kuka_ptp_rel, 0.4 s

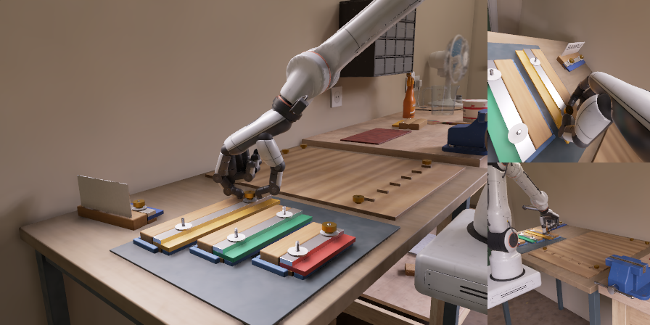R joints -25 -2 129 5 17 -17, 524 248 34, -1 0 -100, 87 49 -1, 12, tips 25 43 154, 25 88 157, 9 63 98, -14 59 88, -30 57 79. Torso joints 435. Camera -38 858 317, 67 -71 -24, -73 -68 -4

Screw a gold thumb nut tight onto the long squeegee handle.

GRIP(5.6)
SET_thumb({thumb_x -17.5, thumb_y 7.2, thumb_z 0.5})
SET_index({index_x 16.6, index_y -6.1, index_z 0.0})
